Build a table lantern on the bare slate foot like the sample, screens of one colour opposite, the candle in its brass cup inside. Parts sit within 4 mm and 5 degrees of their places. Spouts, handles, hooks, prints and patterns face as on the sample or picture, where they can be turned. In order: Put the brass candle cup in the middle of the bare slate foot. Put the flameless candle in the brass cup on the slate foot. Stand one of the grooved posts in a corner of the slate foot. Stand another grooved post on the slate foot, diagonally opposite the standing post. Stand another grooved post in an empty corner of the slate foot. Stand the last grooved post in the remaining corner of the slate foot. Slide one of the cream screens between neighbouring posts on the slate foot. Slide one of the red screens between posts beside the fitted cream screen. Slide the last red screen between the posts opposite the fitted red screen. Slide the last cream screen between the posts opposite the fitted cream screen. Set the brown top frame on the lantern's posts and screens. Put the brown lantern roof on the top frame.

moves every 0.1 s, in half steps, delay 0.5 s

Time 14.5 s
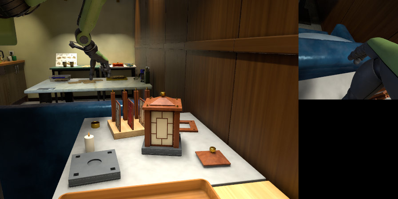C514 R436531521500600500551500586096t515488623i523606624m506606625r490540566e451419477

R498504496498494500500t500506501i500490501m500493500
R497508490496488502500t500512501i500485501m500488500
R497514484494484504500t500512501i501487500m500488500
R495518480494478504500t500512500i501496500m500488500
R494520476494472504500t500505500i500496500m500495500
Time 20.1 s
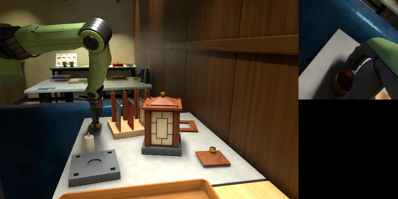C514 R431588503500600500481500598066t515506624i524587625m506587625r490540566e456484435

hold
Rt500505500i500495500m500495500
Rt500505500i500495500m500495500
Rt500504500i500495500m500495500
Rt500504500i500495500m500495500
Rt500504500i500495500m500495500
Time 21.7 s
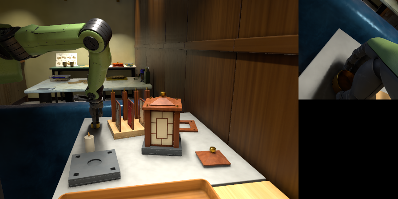C514 R431588503500600500481500598040t515517625i524572626m506571626r490540566e456484435

Rr500500497
Rr500500497
R500498500
R500488500r500501498e500490498
R498474500e500476498
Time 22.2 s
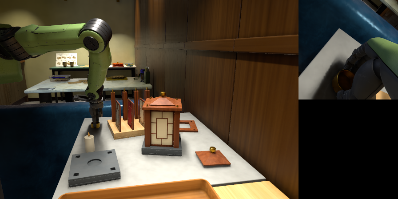C514 R431588503500600500481500598037t515520624i524572625m506572625r490540562e456484435

R498458500e500462500
R500446500r500501499e500452504
R500440498e502450504
R500444496e500452502
R500448494500500500500r500501499e500456500
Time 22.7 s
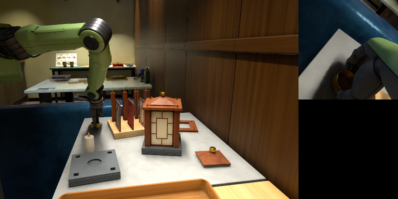C514 R431586503500600500481500598037t515520624i524571625m506571625r490541558e456482435

R502446494e500456500
R500448494e500456500
R502448494e500456500
R502454494e500458498
R502466494e498466494
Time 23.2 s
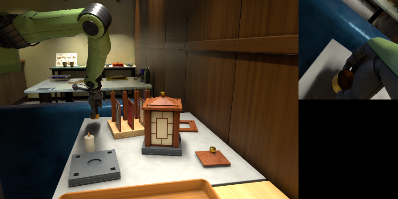C514 R431573504500600500481500598037t515520624i524571625m506571625r490542557e456469436

hold
hold
hold
hold
R498498502
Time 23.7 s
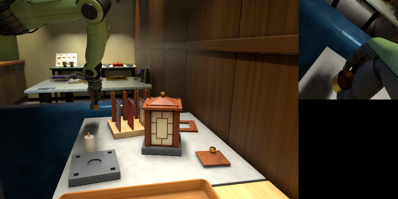C514 R431561503500600500481500598037t515520624i524571625m506571625r490543556e455457435

hold
B500500494
B500500484
B500500471
B500500460
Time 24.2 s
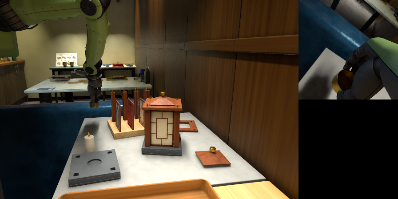C514 R431561503500600500481500598037t515520624i524571625m506571625r490543556e455457435

B500500449
B500500441
B500500434
R500500500 B500500428
R500500498500502500500 B500500423
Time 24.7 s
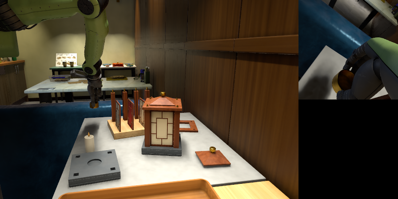C514 R433561497500600500487500599037t515520624i524571625m506571625r490543556e453457426

B500500421
B500500420
R498498502 B500500421
B500500425
B500500429
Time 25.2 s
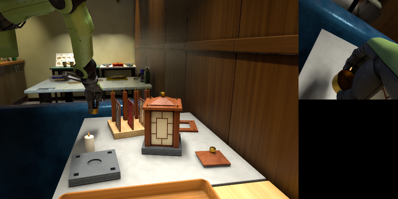C514 R438561471500600500511500599037t515520624i524571625m506571625r490543556e439457396

B500500436
B500500443
B500500454
B500500463
B500500475
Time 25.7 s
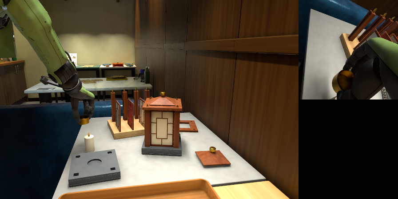C514 R434561440500600500540500592037t515520624i524571625m506571625r490543556e414457368

B500500487
R502498502500498500500
hold
hold
hold
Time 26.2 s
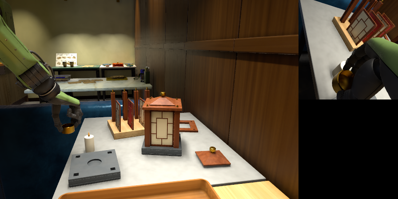C514 R428561421500600500556500583037t515520624i524571625m506571625r490543556e397457355

hold
R514496495500502500500
R533494488500506500500
R550490479500508500500
R562488472500510500500
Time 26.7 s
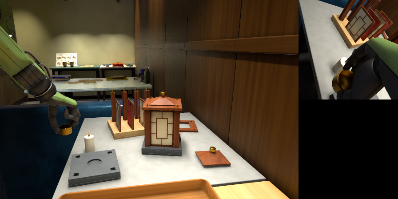C514 R428560420500600500556500583037t515520624i524571625m506571625r490543556e397457355

R573482465500514500500
R577478463500516500500
R569478465500514500500t500517496
R554482472500512500500
R537486481500508500500
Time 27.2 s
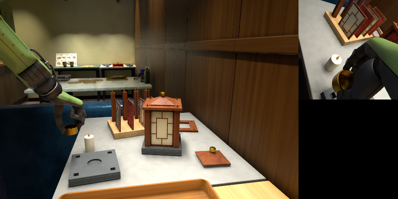C514 R437559416500600500560500580037t515520624i524571625m506571625r490543556e400453357

R525490488500506500500
R512496495
hold
hold
R500498500
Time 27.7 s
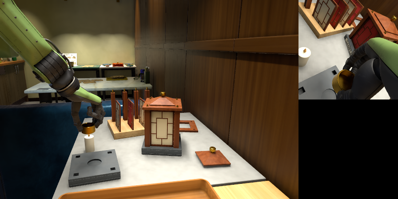C514 R453554407499600500569500572037t515520624i524571625m506571625r490543556e404448360

R500500500
R500508500e500508500
R500522500e500522500
R500538500e500536500
R500550502e502544502
R502558502e504546502
R502554502e502544502
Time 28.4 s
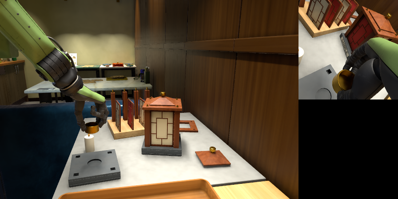C514 R455553406500600500570500571037t515520624i524571625m506571625r490543556e404448360

R504552504e500544500
R504550504e500544500
R504550504e500544500
R504546504e500544500
R504538504e498542500
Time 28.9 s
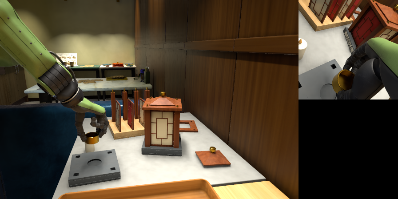C514 R454565406499600500570501571037t515520624i524571625m506571625r490543556e404460361

R504522502t502517496m500491497e498526500
hold
hold
hold
hold
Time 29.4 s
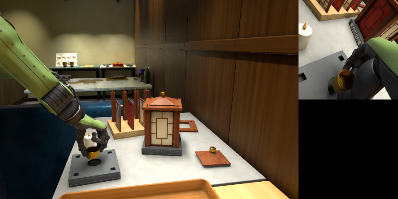C514 R454577406499600500570501571037t515520624i524571625m506571625r490543556e404472361

hold
R500500500500502498500
R500498498502502496500
hold
hold
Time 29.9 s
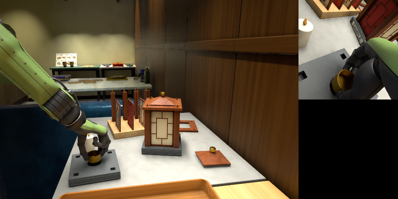C514 R455579406499600500570500571037t515520624i524571625m506571625r490543556e404473361

hold
hold
R500502502
R498512500e498516498
R500522500e498524498
R500520500e498524500
